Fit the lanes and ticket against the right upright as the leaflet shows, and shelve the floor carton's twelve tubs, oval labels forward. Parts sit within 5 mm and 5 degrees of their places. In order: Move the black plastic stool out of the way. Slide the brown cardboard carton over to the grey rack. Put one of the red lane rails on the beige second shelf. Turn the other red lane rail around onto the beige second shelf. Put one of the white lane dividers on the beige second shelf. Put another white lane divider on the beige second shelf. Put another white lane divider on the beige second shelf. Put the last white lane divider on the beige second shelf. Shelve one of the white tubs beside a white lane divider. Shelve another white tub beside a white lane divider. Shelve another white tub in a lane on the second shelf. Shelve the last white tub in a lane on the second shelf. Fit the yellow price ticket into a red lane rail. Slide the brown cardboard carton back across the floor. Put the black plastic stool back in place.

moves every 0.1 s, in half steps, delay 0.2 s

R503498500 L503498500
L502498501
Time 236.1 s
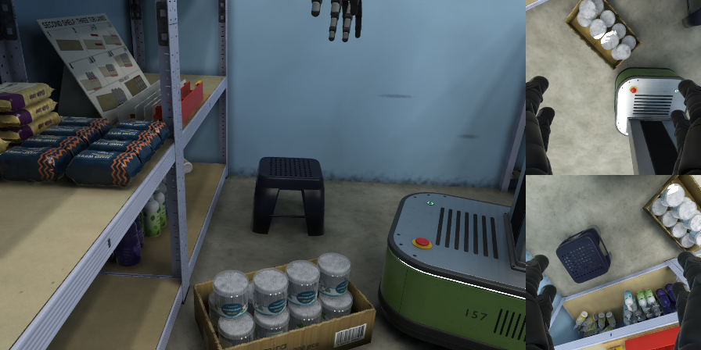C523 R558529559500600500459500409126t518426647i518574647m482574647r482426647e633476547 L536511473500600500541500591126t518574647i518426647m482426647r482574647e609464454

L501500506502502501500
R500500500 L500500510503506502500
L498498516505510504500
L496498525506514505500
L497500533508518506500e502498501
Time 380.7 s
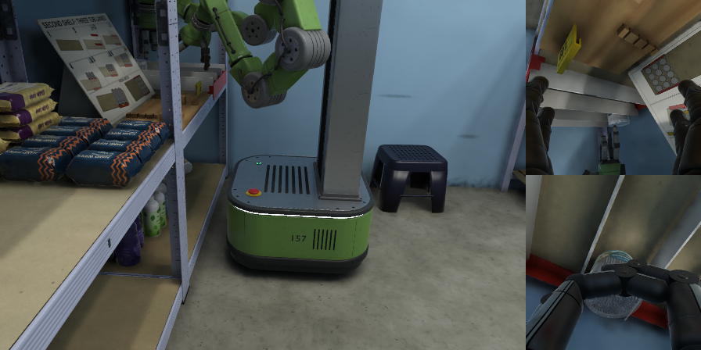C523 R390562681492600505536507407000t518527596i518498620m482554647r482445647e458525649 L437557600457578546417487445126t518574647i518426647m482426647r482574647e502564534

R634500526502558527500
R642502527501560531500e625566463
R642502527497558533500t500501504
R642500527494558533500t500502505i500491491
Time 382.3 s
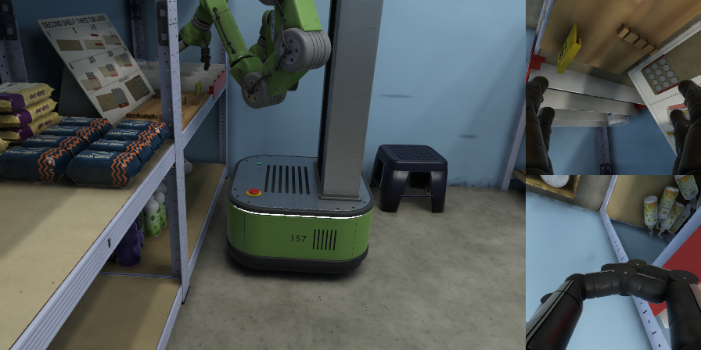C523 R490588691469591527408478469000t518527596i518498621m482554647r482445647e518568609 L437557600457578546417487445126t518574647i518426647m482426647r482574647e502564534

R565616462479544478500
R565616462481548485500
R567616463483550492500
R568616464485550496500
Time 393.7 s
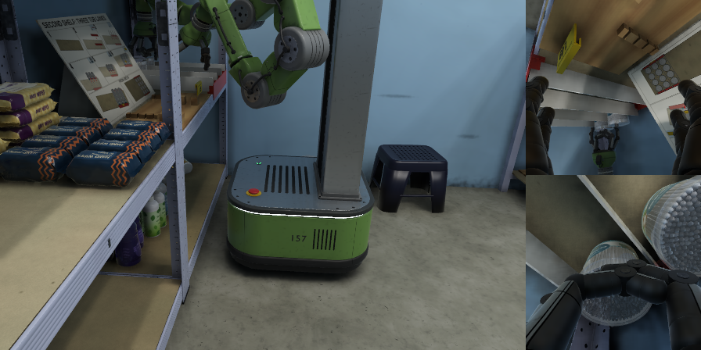C523 R381570699496600503432500427000t518527596i518497620m482554647r482445647e449525661 L437557600457578546417487445126t518574647i518426647m482426647r482574647e502564534

hold
R506464499
R514440498500502503500
R542452495504504508500
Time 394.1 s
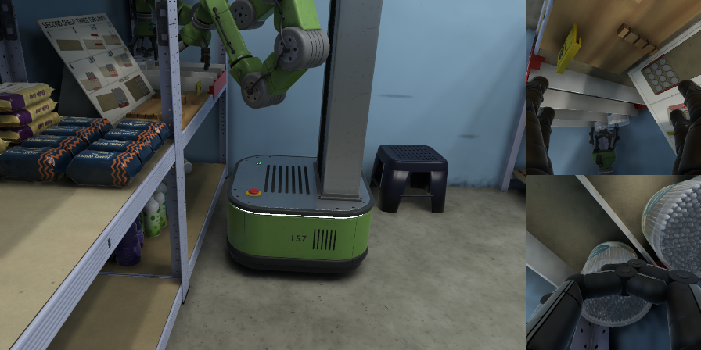C523 R381570699497600503432500427000t518527596i518498620m482554647r482445647e449525661 L437557600457578546417487445126t518574647i518426647m482426647r482574647e502564534

R574486489506508512500
R601504485508512516500
R615504483508514519500
R626506482508514519500
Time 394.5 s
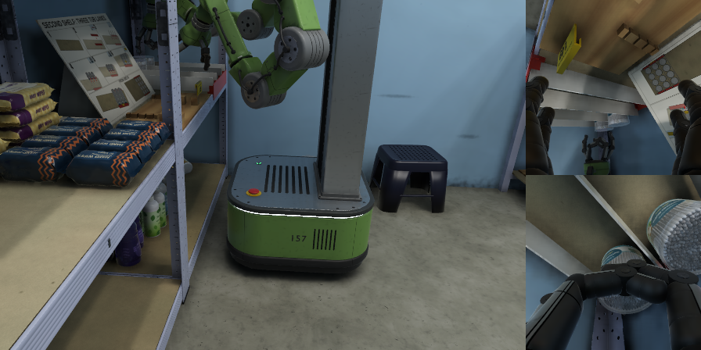C523 R392562698489599507429497430000t518527596i518498620m482554647r482445647e457530659 L437557600457578546417487445126t518574647i518426647m482426647r482574647e502564534

R634506480508514522500
R642508481507516523500e627568444
R644508481507516523500e631554432
R643506479506516522500e625548425
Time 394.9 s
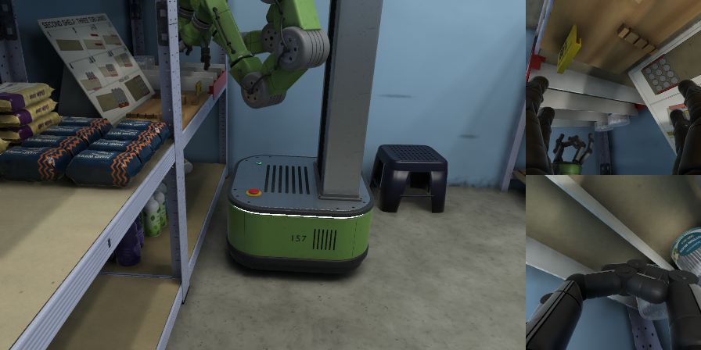C523 R418563694472595516424488437000t518527596i518498620m482554647r482445647e481549649 L437557600457578546417487445126t518574647i518426647m482426647r482574647e502564535

R643508479504516524500
R643510479506514525500
R643510479506514525500
R633526482498516516500
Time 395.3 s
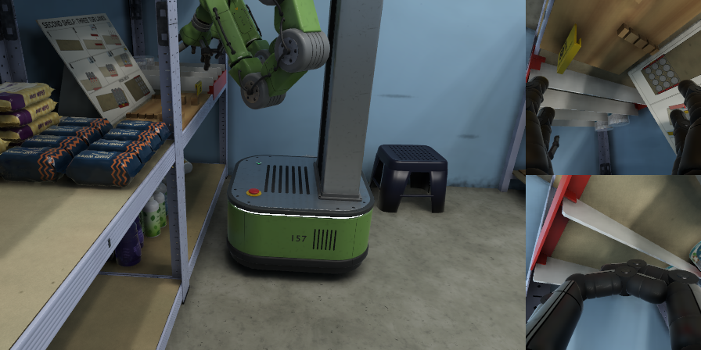C523 R448564691456587524420475445000t518527596i518498620m482554647r482445647e508561634 L437557600457578546417487445126t518574647i518426647m482426647r482574647e501565535

R618552488489520504500
R592584496480522487500
R567612502471524469500
R552628505468524460500
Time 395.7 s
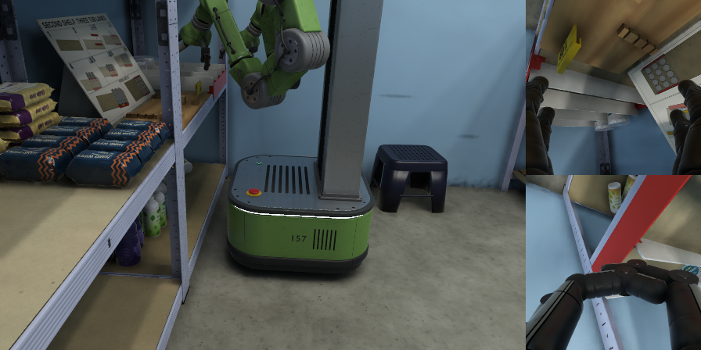C523 R474572688451583528417466456000t518527596i518498620m482554647r482445647e519568614 L437557600457578546417487445126t518574647i518426647m482426647r482574647e501565535

R545632507469526455500
R543632506472530458500e501504518
R541632506475532463500
R539632505482536471500
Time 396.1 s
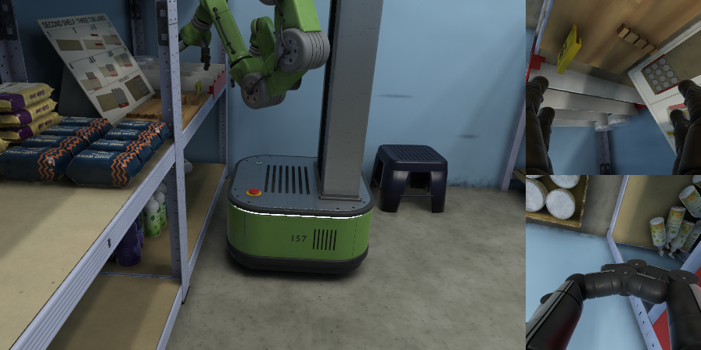C523 R486599689481597513404484478000t518527596i518498620m482554647r482445647e520569613 L437557600457578546417487445126t518574647i518426647m482426647r482574647e501565535

R538634504487542477500
R536634503493548487500
R534636501496552495500
R533636500500554500500
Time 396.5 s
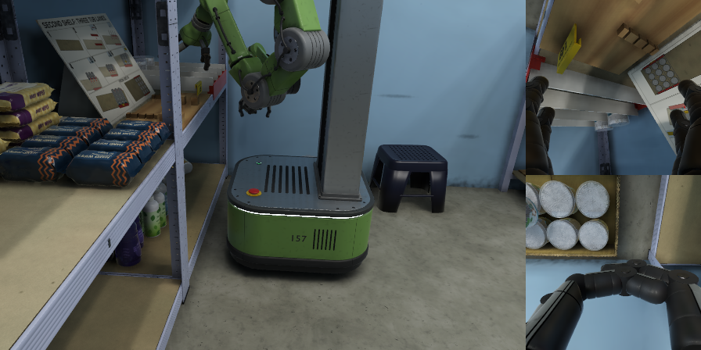C523 R495628690502600502400502507000t518527596i518498620m482554647r482445647e519573617 L437557600457578546417487445126t518574647i518426647m482426647r482574647e502564535

R531636499502556504500
R530626498504554505500
R527610498504548505500
R521584499504538505500
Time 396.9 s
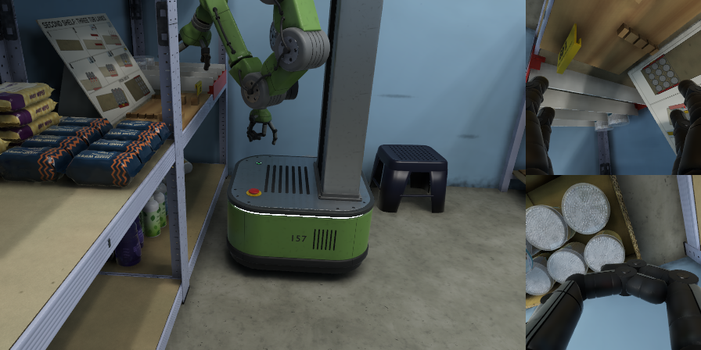C523 R502657690503600499411503545000t518527596i518498620m482554647r482445647e518578618 L437557600457578546417487445126t518574647i518426647m482426647r482574647e502564535

R513556500503526502500
R507530501503514502500
R503512500
R501502498
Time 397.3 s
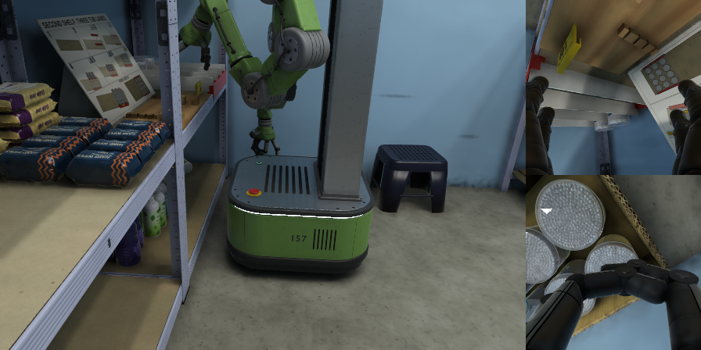C523 R505673690500600499424501565000t518527596i518498620m482554647r482445647e517580621 L437557600457578546417487445126t518574647i518426647m482426647r482574647e502564535

hold
hold
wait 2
R499500502
hold
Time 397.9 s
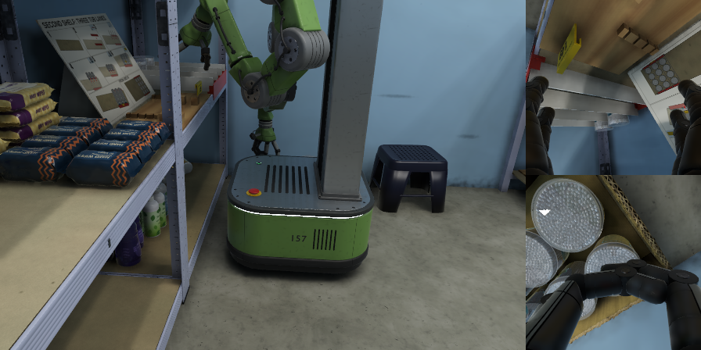C523 R505674690500600500424500565000t518527596i518498620m482554647r482445647e517580621 L437557600457578546417487445126t518574647i518426647m482426647r482574647e502564535

hold
R500500500
R500510500
R501522498501502498500
R501528498
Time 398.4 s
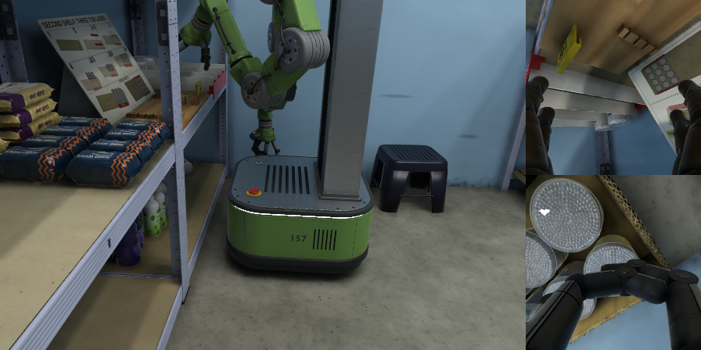C523 R505674690500600500424500565000t518527596i518498620m482554647r482445647e517580621 L437557600457578546417487445126t518574647i518426647m482426647r482574647e502564535

R501530498
R500532500
R500536500
R500532500
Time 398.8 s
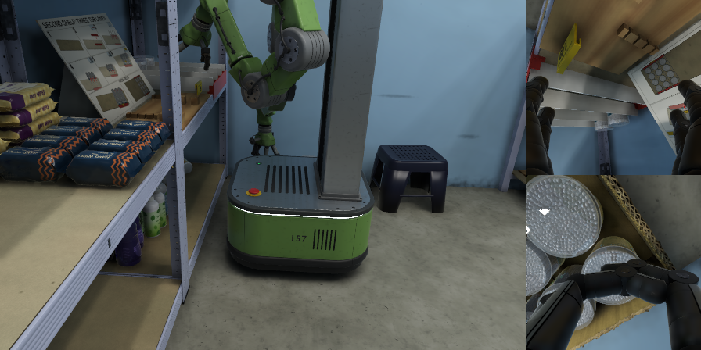C523 R505680690500600500425500566000t518527596i518498620m482554647r482445647e517580623 L437557600457578546417487445126t518574647i518426647m482426647r482574647e502564535

R500524500
R501514498
R502506501
hold
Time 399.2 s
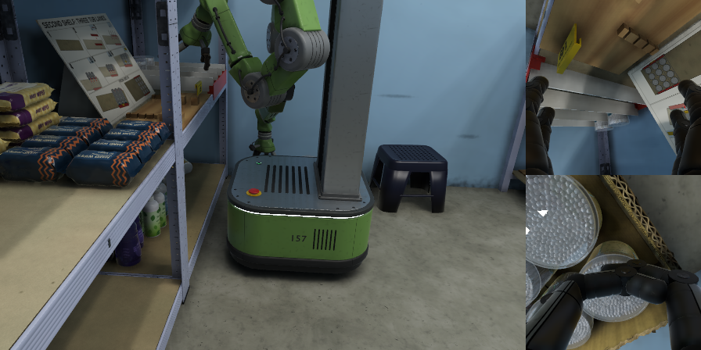C523 R505687690500600500425500566000t518527596i518498620m482554647r482445647e516581627 L437557600457578546417487445126t518574647i518426647m482426647r482574647e502564535

hold
hold
Rm500483500r500517500
hold
Rm500483500r500517500
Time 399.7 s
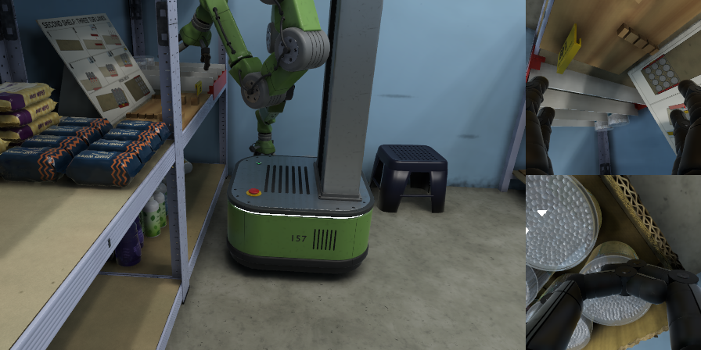C523 R506688690500600500425500566000t518527596i518498620m482554647r482446647e516581628 L437557600457578546417487445126t518574647i518426647m482426647r482574647e502564535

Rm500483500r500517500
hold
hold
hold
Rt500501504
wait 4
R500458500
R500416500
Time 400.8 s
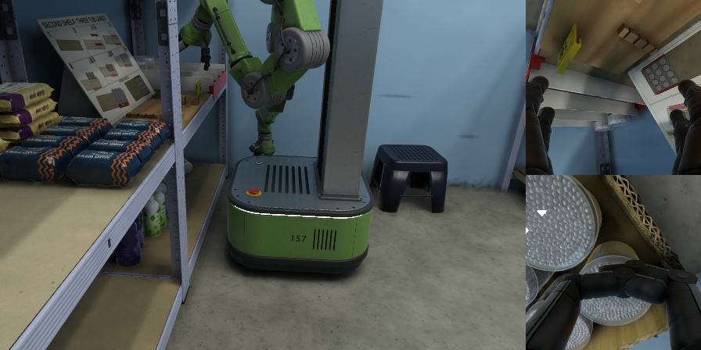C523 R506688690500600500425500566000t518527596i518496618m482549647r482450647e516581628 L437557600457578546417487445126t518574647i518426647m482426647r482574647e502564535

R500382500
R500366500498498499500
R498360496498486499500
R495360491497470498500
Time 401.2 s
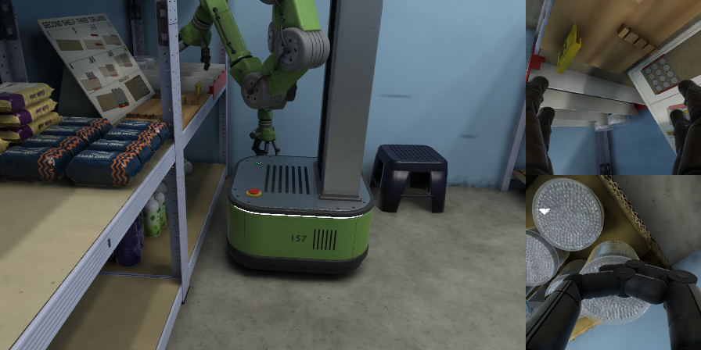C523 R506669690500600501425500566000t518527596i518496619m482549647r482450647e517580620 L437557600457578546417487445126t518574647i518426647m482426647r482574647e502564535

R494360482495450496500
R492360478494436495500
R491360475494428495500
R490362477492426497500
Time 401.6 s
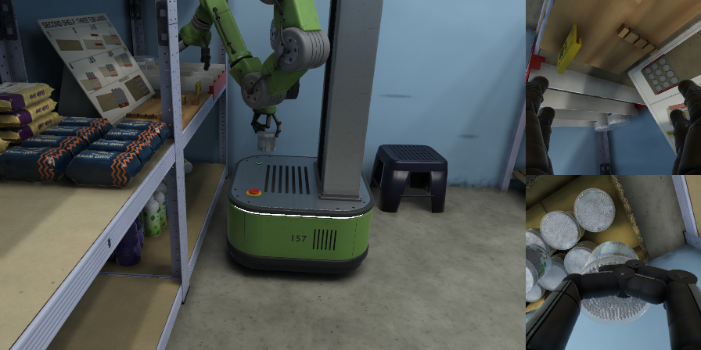C523 R505640687502600500410502543000t518527596i518496618m482549647r482450647e519576612 L437557600457578546417486445126t518574647i518426647m482426647r482574647e502564535

R485364483496426502500
R480368490501426511500
R476376499508428519500
R474384505514430524500
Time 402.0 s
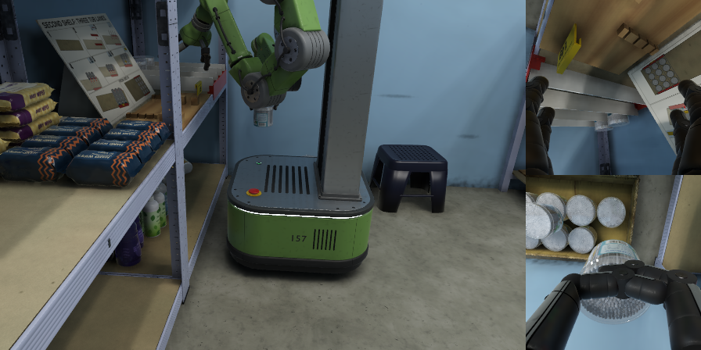C523 R502611683502600500400502491000t518526596i518496618m482549647r482450647e520569611 L437557600457578546417487445126t518574647i518426647m482426647r482574647e502564535

R470394512522434527500
R468402515528438532500
R467410520534442534500
R466416521539446535500
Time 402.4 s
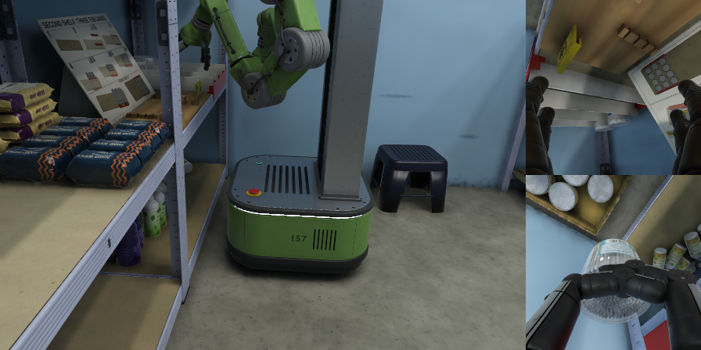C523 R495587685482598510418490443000t518527596i518496618m482549647r482450647e519560611 L437557600457578546417487445126t518574647i518426647m482426647r482574647e502564535

R464420523543450533500
R464420523545454530500e492514514
R471436518540464524500
R477452513534474519500
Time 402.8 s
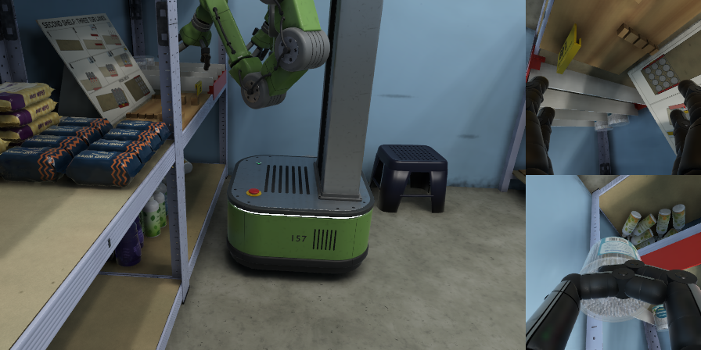C523 R487569690453585523449495414000t518526596i518496618m482549647r482450647e517560612 L437557600457578546417487445126t518574647i518426647m482426647r482574647e502564535

R480460510529478515500
R475460509530476511500
R454454504539468505500
R425452495546458496500
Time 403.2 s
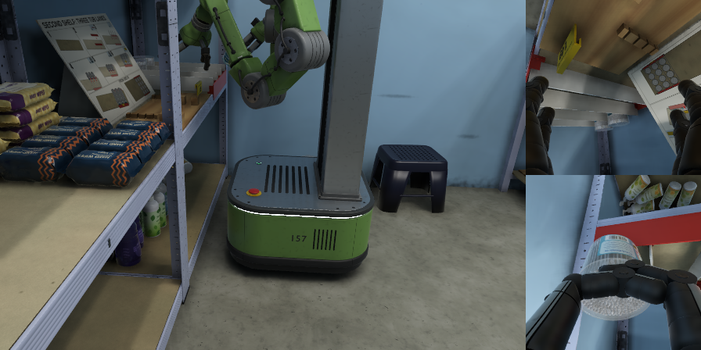C523 R481558693437571531468513406000t518527596i518496618m482549647r482450647e516565616 L437557600457578546417487445126t518574647i518426647m482426647r482574647e501565535

R400464478544452479500e489508553
R386482464537452463500
R380492455533452455500
R377496453528448454500
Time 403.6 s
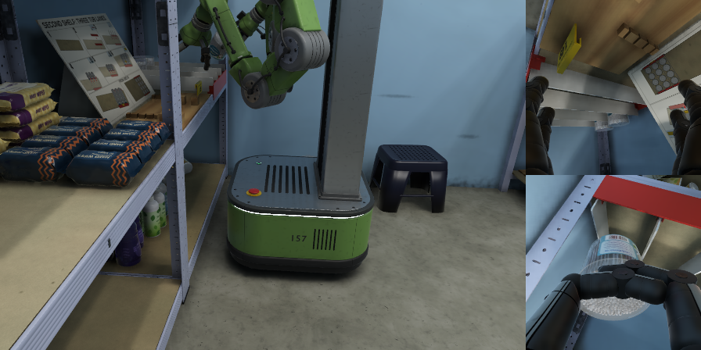C523 R464550691433567532500543410000t518526596i518496618m482549647r482450647e515574631 L437557600457578546417486445126t518574647i518426647m482426647r482574647e501564535

R378498451524446453500
R378498451521446453500
R377498450519444456500
R377498450516440459500
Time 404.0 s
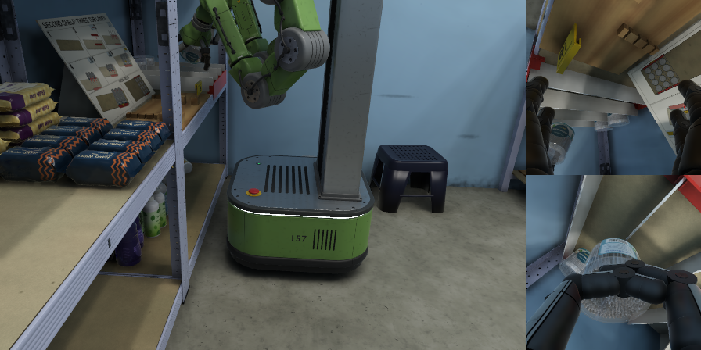C523 R438551681449583524549551429000t518527596i518496619m482549647r482451647e506563635 L437557600457578546417486445126t518574647i518426647m482426647r482574647e502564535

R378498451512438461500
R380498449508438463500
R383498452506438467500
R388500456502438468500
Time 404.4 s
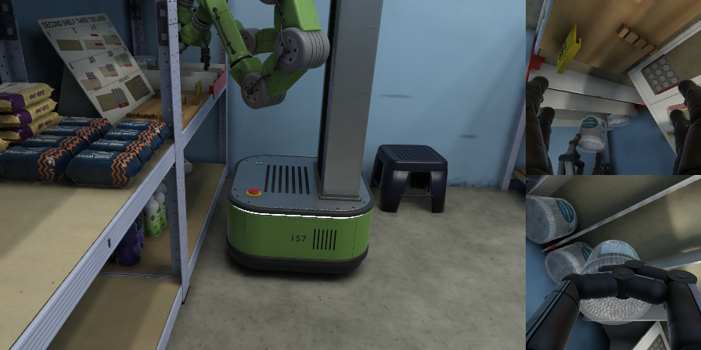C523 R412551670469594515587535464000t518527595i518496618m482549647r482451647e488544637 L437557600457578546418486445126t518574647i518426647m482426647r482574647e502564535

R395500459499442472500e404412503 Le500502500
R401500458497444475500
R414498464496450479500
R432500470495460486500
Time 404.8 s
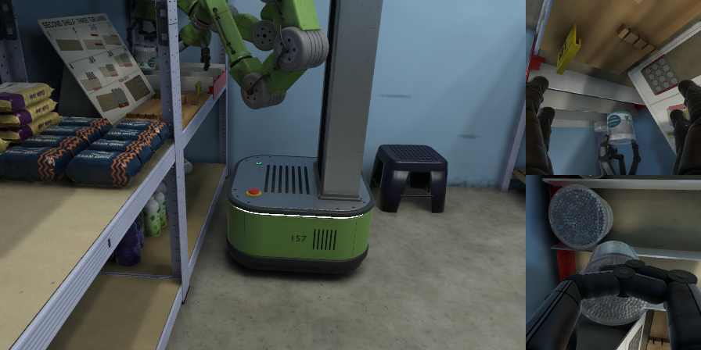C523 R388552661489599506599511506000t518527596i518496619m482549647r482451647e466525639 L437557600457578546418486445126t518574647i518426647m482426647r482574647e502565535

R450498479496472492500
R468500485496480495500
R482500491500488497500
hold
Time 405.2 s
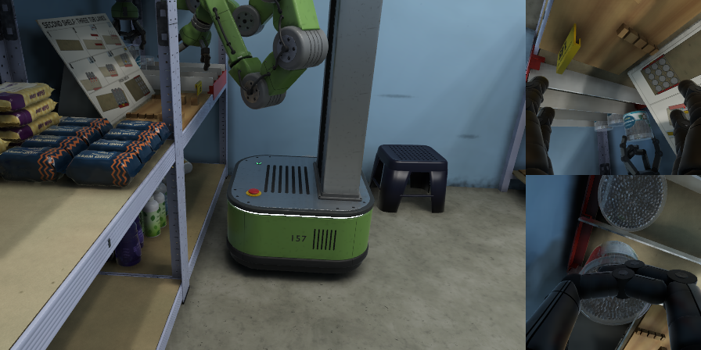C523 R375552655499600500595500532000t518527596i518496618m482549647r482451647e449511639 L437557600457578546418486445126t518574647i518426647m482426647r482574647e502565535

hold
R503498500499500502500
hold
hold
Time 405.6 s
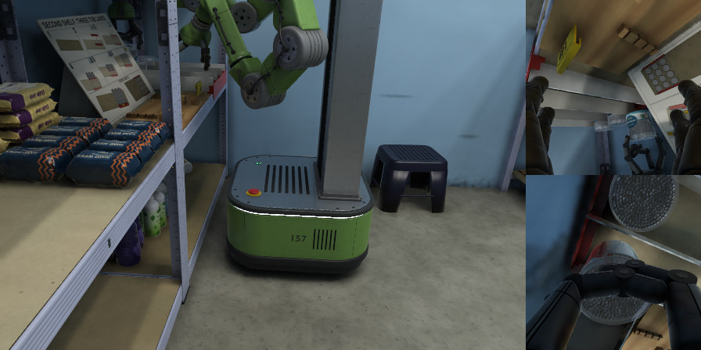C523 R373552654500600500593500536000t518527596i518496619m482549647r482451647e446509639 L437557600457578546417487445126t518574647i518426647m482426647r482574647e502565535

hold
R506516499497506500500
R507536501494512498500
R506548499
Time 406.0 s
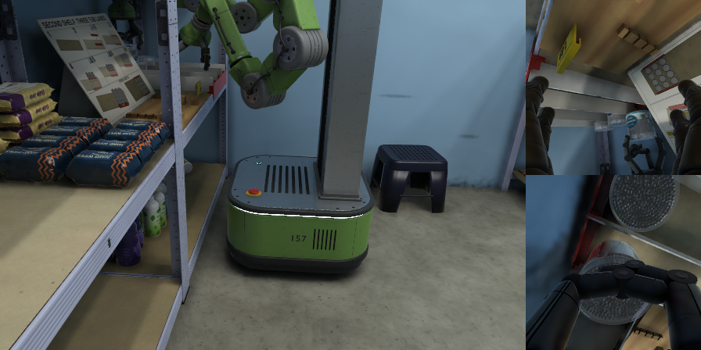C523 R373553654500600499594500535000t518527595i518496618m482549647r482451647e446509639 L437557600457578546417487445126t518574647i518426647m482426647r482574647e502565535

R501548498
R501544498
R500532500
R498522499
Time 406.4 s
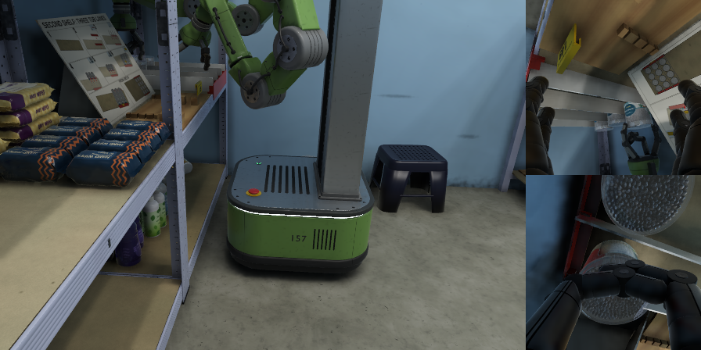C523 R374563654501600497595500531000t518527596i518496619m482549647r482451647e446516640 L437557600457578546417487445126t518574647i518426647m482426647r482574647e502565535

R496514499
R496510499
R498510499
R501510498
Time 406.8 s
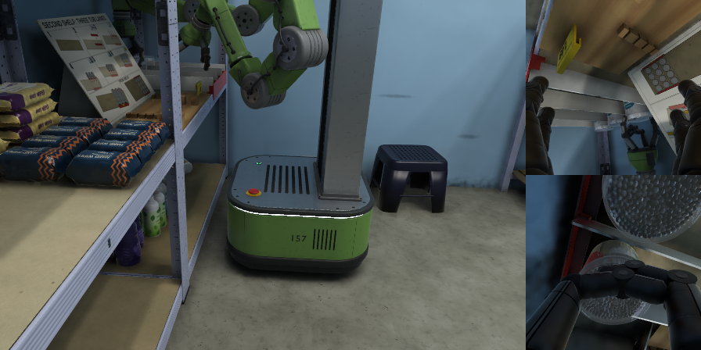C523 R373568654501600497595500531000t518527595i518496618m482549647r482451647e446520640 L437557600457578546417487445126t518574647i518426647m482426647r482574647e502565535

R501506498
hold
hold
Rt500502506i500492490m500506500r500496500
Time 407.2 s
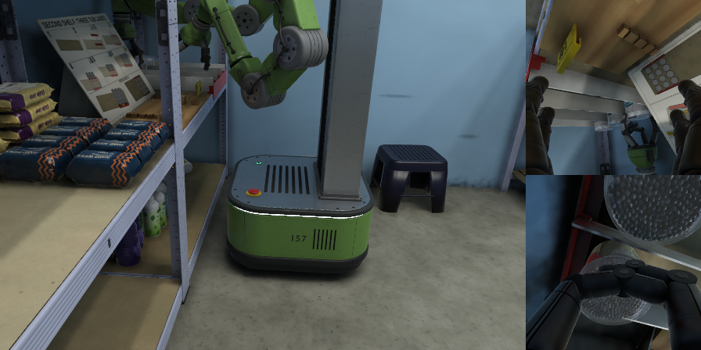C523 R372570654501600497595500531000t518527596i518496619m482549647r482451647e446521640 L437557600457578546417487445126t518574647i518426647m482426647r482574647e502565535

Rm500510500r500493500
Rt500502507i500492490m500512499r500490500
R503500500t500502508m500507499r500493499
Rm500499499r500500499
Rt500502509m500495500r500503500
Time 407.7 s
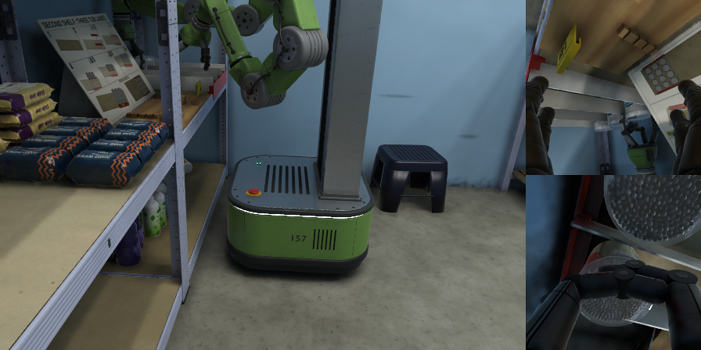C523 R372570654501600497595500531000t518527596i518496617m482559647r482443648e446521640 L437557600457578546417487445126t518574647i518426647m482426647r482574647e502565535

Rt500501506i500492490r500504500
Rt500500504i500491491r500502500
Rt500499503i500491491
Rm500499500
Rt500500503
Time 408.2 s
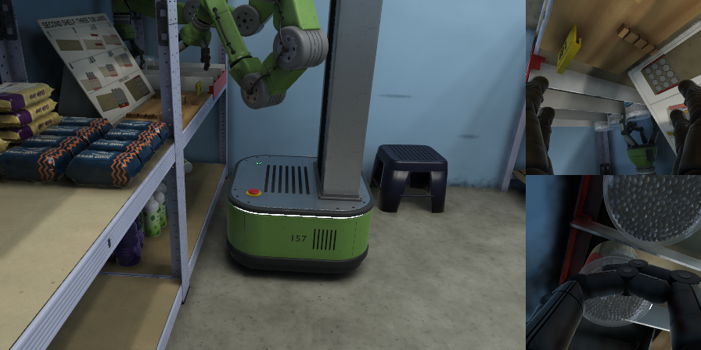C523 R372570654501600497595500531000t518527596i518498620m482555647r482446647e446521640 L437557600457578546417487445126t518574647i518426647m482426647r482574647e502565535

Rt500501504i500491491
Rt500501505i500491491
hold
Rt500501504
Rt500501503
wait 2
R506466499500504500500
R513440503502508501500
R530450513504524505500
R551482522505542506500
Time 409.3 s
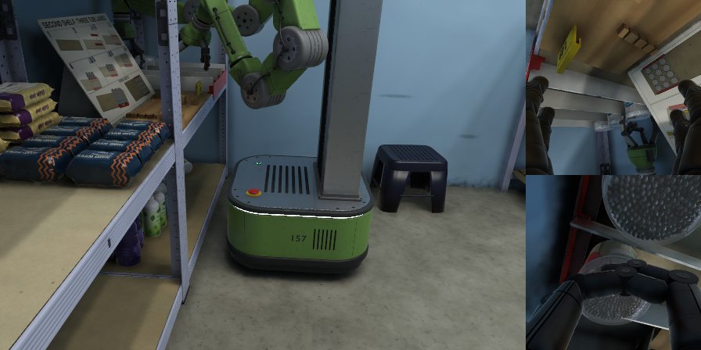C523 R373568654501600497595500530000t518527596i518497620m482554647r482446647e446520640 L437557600457578546417487445126t518574647i518426647m482426647r482574647e502565535

R569498531504558508500
R581498536504568511500
R587498538504572511500
R587498538503572512500
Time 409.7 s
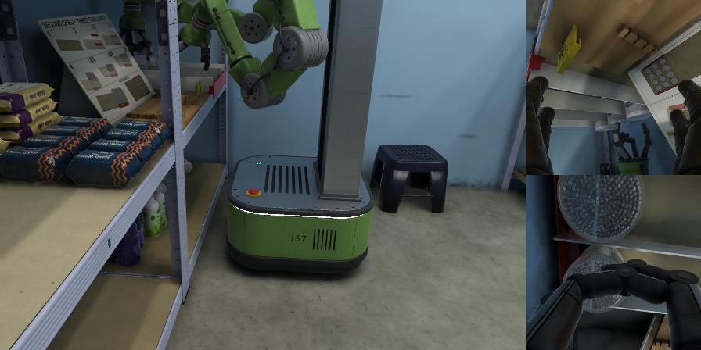C523 R382562659495600500600505503000t518527596i518497620m482554647r482446647e456525640 L437557600457578546417487445126t518574647i518426647m482426647r482574647e502565535

R586498539502572514500
R586498539501570516500
R586498539498570516500
R586498539496572518500
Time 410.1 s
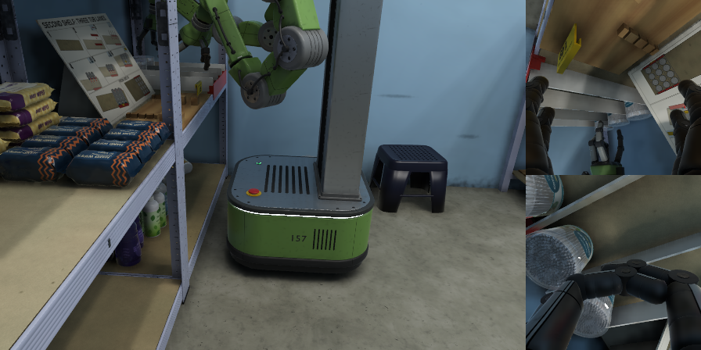C523 R400561667485599508587517453000t518527596i518497620m482554647r482446647e473536640 L437557600457578546417487445126t518574647i518426647m482426647r482574647e501565535

R586500539494572518500
R586500539491570521500
R586500539490570523500
R586500539490568523500
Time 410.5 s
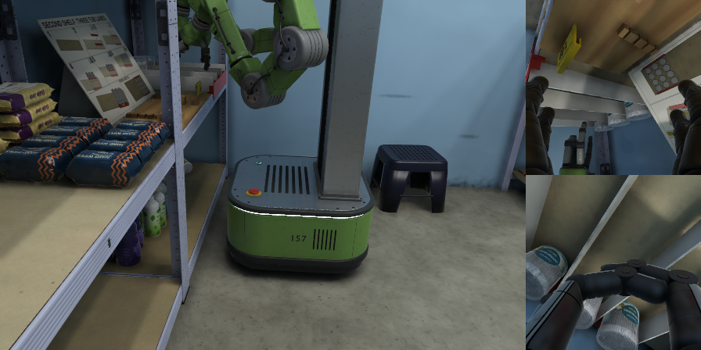C523 R418561676477596515549525416000t518527596i518497620m482554647r482446647e487546639 L437557600457578546417487445126t518574647i518426647m482426647r482574647e501565535

R586498539489568524500
R586498539488568526500
R586500539486566527500
R586500539483566528500
